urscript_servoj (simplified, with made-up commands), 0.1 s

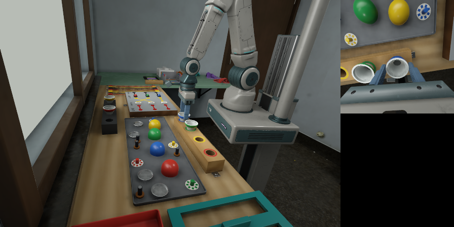R joints -12 16 0 145 -1 20 7, 345 56 82, 0 -1 -100, 9 -100 1, 57. Torso joints 497. Camera 525 828 408, -13 -91 -39, -99 11 8
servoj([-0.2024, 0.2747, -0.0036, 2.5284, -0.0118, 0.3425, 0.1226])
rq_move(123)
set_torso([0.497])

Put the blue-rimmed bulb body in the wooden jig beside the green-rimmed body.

rq_move(93)
